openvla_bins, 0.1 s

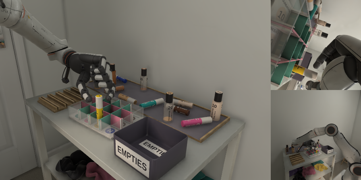R -119 22 712, 21 68 -71, 97 -8 21, 24, tips 21 36 176, 22 97 178, 9 64 94, -14 57 84, -31 58 75. Base. Camera 1200, 1 -92 -38

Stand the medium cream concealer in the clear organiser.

129 115 124 133 126 127 48 128 128 128 128 128 128 128 130 131 128 128 128 128 126 132 128 128 128
